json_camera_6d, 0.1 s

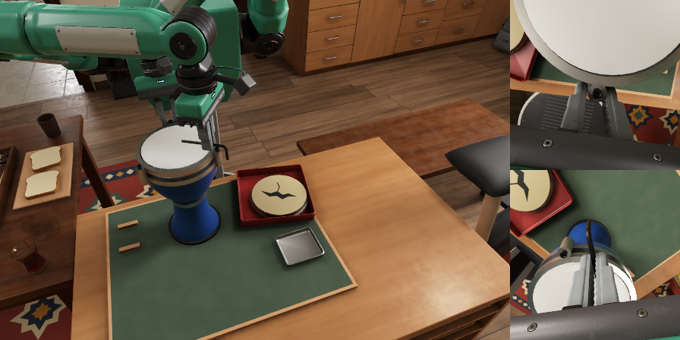R -91 -54 677, 4 73 68, -26 66 -70, 4. L -203 -110 843, 14 91 39, -95 23 -19, 17. Base. Camera 753, -4 -74 -68
{"right": {"position": [-0.091, -0.054, 0.677], "rotation": [0.965, 0.146, -0.218, -0.259, 0.664, -0.702], "gripper": 0.004}, "left": {"position": [-0.203, -0.110, 0.843], "rotation": [0.265, 0.349, -0.899, -0.954, 0.231, -0.191], "gripper": 0.017}, "base": [0.000, 0.000, 0.000]}

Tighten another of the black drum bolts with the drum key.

{"right": {"position": [-0.085, -0.052, 0.677], "rotation": [0.998, -0.007, -0.056, -0.037, 0.678, -0.734], "gripper": 0.000}, "left": {"position": [-0.203, -0.109, 0.844], "rotation": [0.271, 0.349, -0.897, -0.952, 0.232, -0.198], "gripper": 0.000}, "base": [0.000, 0.000, 0.000]}
